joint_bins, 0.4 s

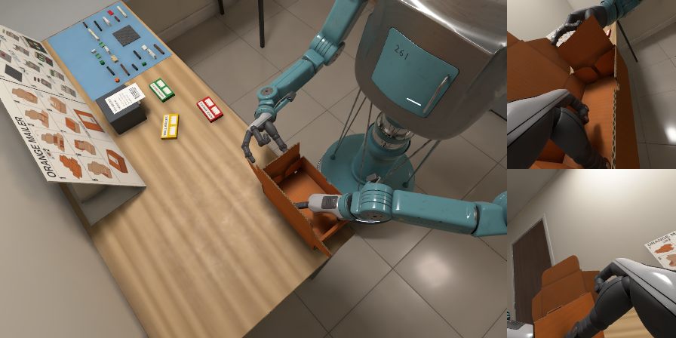R joints 12 11 -8 89 120 -35 -45, 533 -97 136, 30 94 -14, 82 -19 54, 71, tips 15 -13 123, 21 42 63, 5 105 126. L joints 60 35 -75 92 59 -45 1, 513 84 13, 2 -2 -100, -59 80 -3, 76, tips 13 16 121, 21 -42 63, 5 -109 123. Torso joints 303. Base. Camera 801 225 892, -24 -38 -89, -77 63 -6

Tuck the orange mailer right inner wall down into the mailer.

116 135 112 151 108 189 166 189 128 128 128 128 128 128 128 128 128 128 128 128 128 128 128 128 163 128 128 128 128 128 128 128 128 128 128 128 128 128
